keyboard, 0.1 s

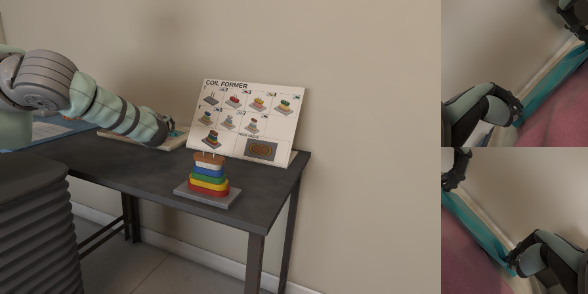R -215 377 1233, 23 86 46, 38 -51 77, 0, tips 9 35 102, 18 37 104, 4 47 103. L -380 377 1312, 23 86 46, -38 51 -77, 0, tips 14 -39 102, 21 -48 105, 4 -49 103. Base. Camera 407, 1 34 94, 100 -3 0

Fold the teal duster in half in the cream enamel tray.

R> f1 thumb -1 -10 4 index 2 10 6 middle 0 6 2 L> f2 w1 thumb -1 11 5 index 1 -8 3 middle 0 -5 1
